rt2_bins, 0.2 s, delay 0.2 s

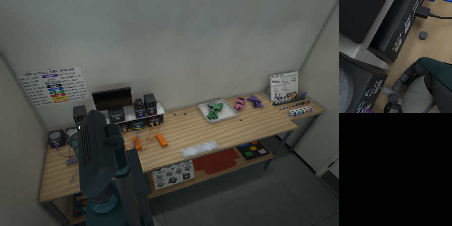R 290 -712 33, 67 -45 -59, -69 -7 -72, 1, tips 18 34 107, 19 55 108, 7 45 62. Base. Camera -77 494 1282, -28 -70 -66, -94 34 3

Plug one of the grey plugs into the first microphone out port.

0 129 127 128 132 127 124 255 128 128 128 128 128 128 128 128 128 128 128 128
